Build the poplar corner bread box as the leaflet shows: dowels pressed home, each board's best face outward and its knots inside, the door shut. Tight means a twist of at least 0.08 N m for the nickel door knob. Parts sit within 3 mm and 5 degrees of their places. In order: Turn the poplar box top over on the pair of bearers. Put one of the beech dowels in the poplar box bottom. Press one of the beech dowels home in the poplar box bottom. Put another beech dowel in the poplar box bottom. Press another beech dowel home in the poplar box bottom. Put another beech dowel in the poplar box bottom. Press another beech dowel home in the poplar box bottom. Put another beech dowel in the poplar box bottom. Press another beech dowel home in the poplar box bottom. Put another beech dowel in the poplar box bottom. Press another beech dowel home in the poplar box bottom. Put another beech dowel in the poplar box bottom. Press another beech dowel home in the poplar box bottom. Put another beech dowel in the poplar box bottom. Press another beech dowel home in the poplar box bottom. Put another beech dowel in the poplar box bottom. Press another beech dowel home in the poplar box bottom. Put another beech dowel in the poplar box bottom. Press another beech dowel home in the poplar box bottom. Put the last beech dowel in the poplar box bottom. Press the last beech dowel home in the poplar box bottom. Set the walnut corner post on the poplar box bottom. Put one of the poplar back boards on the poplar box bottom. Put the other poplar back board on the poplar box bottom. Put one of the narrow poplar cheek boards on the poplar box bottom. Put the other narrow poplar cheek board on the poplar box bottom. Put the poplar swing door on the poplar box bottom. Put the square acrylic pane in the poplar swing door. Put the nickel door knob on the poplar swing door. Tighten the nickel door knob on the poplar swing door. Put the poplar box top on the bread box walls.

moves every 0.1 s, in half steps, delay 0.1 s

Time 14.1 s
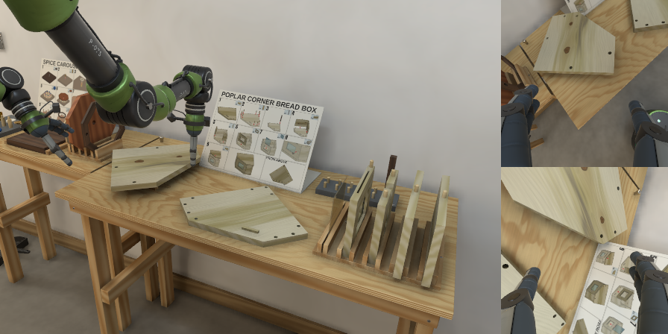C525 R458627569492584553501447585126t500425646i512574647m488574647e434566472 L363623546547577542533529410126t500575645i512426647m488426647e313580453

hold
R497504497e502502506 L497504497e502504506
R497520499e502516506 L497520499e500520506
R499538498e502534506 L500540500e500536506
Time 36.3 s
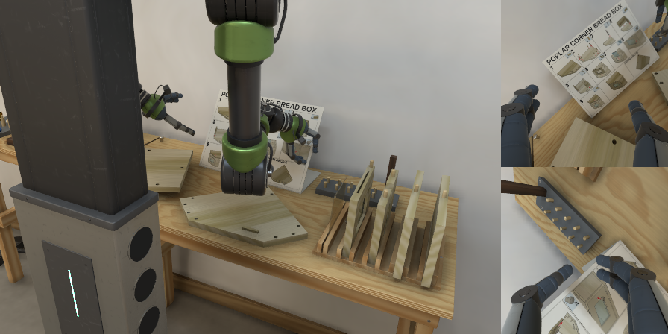C525 R550632563549583527420555475032t500475646i512524647m488524647e500599457 L447607580566540564539554426126t500575645i512426647m488426647e398600475

R576552519461492553500i500498500m500498500
R582558525458486563500t500508497i500493498m500493498
R574554526460482564500t500502500i500497500m500497500
R553540520472484554500t500507498i500494498m500494498
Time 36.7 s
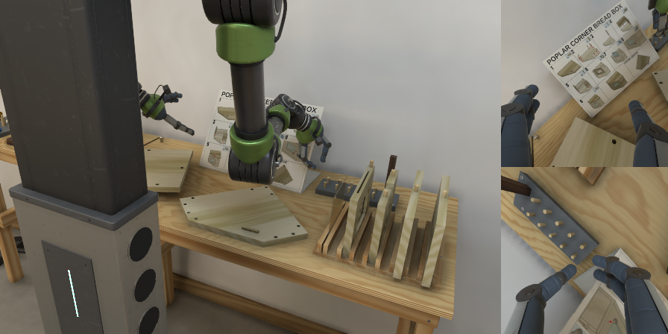C525 R559640565527596512411530465020t500481645i512519647m488519646e506596468 L447607580566539564539554426126t500575645i512426647m488426647e398600475

R532524513482486540500t500498501i500501500m500501500
R514512504m500501501
Ri500502501
R502500499499498504500t500499501
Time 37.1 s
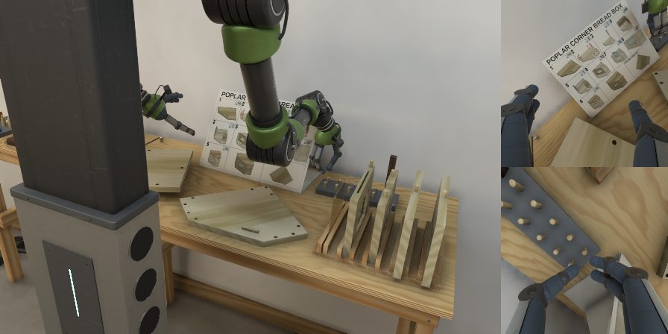C525 R566645568502600501410502456016t500483645i512516646m488516646e515590479 L447607580566540564539554426126t500575645i512426647m488426647e398600475

hold
hold
hold
R499498498
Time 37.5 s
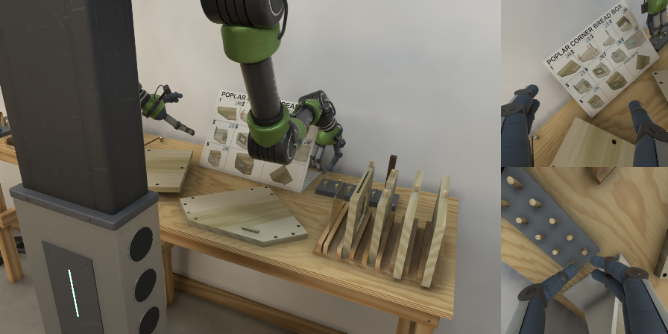C525 R566646568500600500411500455018t500482646i512517646m488517647e516590480 L447607580566540564539554426126t500575645i512426647m488426647e398600475

hold
hold
hold
hold
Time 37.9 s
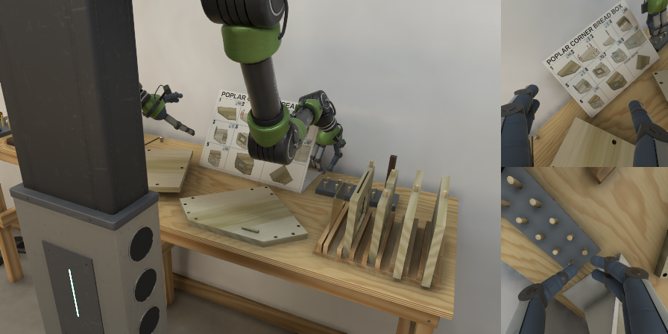C525 R566646568500600500411500455018t500482646i512517646m488517647e516590480 L447607580566540564539554426126t500575645i512426647m488426647e398600475

hold
hold
hold
R499500498
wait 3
R499504498
R499512496
R501524496
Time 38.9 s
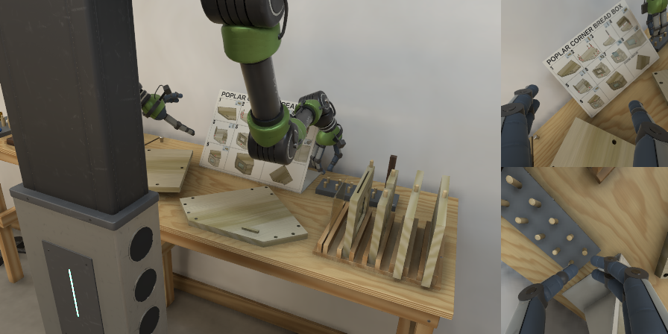C525 R566646568500600500411500455018t500482646i512517646m488517647e516590480 L447607580566540564539554426126t500575645i512426647m488426647e398600475

R500536494
R502546493
R502550493
R500544494
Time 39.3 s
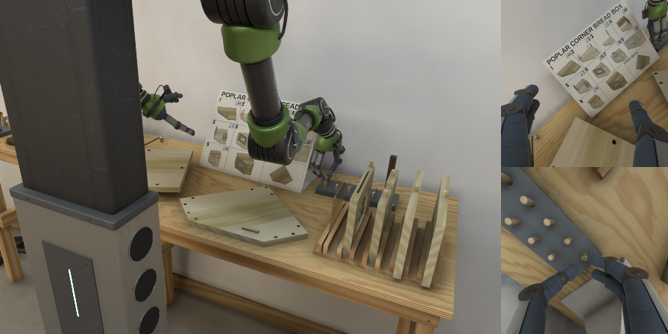C525 R566652567500600500411500455018t500482646i512517646m488517647e516590480 L447607580566540564539554426126t500575645i512426647m488426647e398600475

R501534496
R499520496
hold
hold
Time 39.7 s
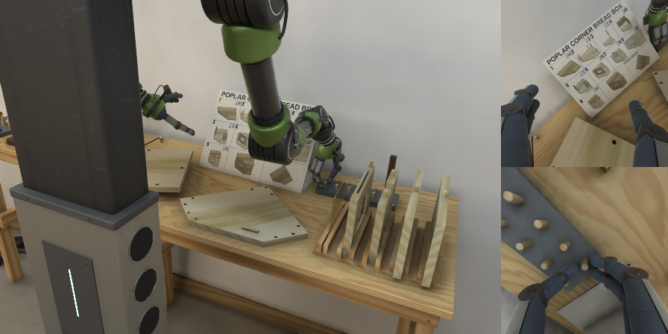C525 R566657567500600500411500455018t500482646i512517646m488517647e516590480 L447607580566540564539554426126t500575645i512426647m488426647e398600475

Rt500505500i500496500m500495500
Ri500495500m500494500
Rt500505500m500494500
Rt500506500i500495500m500494500
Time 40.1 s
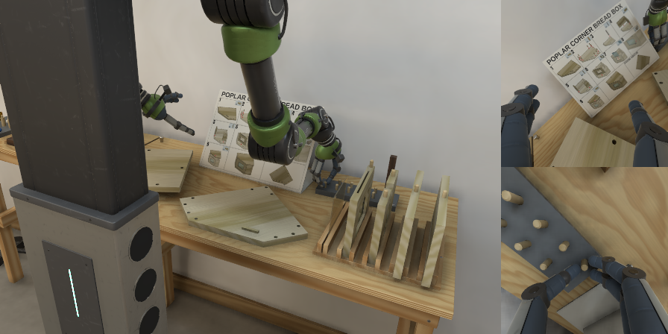C525 R566658567500600500411500455010t500486646i512514647m488513647e516590480 L447607580566540564539554426126t500575645i512426647m488426647e398600475

Rt500505500i500495500m500494500
Rt500506500i500495500m500494500
Rt500502499i500499499m500498499
Rt500505497i500496498m500498498
